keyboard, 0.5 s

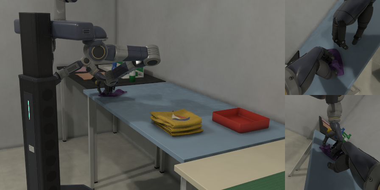R -216 516 2042, -6 91 42, -13 -42 90, 20, tips 15 29 124, 21 64 125, 4 65 125, -13 65 122, -28 67 109. L -247 533 2135, 5 100 0, -100 5 -8, 37, tips 15 -21 125, 21 -73 125, 4 -73 126, -13 -74 121, -28 -75 109. Base. Camera 564, 1 25 97, 100 -2 0

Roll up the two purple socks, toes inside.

L> d7 r3 w6 e3 j2 z34 thumb 0 9 0 index 0 -8 0 middle 0 -8 0 ring 0 -9 0 little 0 -8 -1
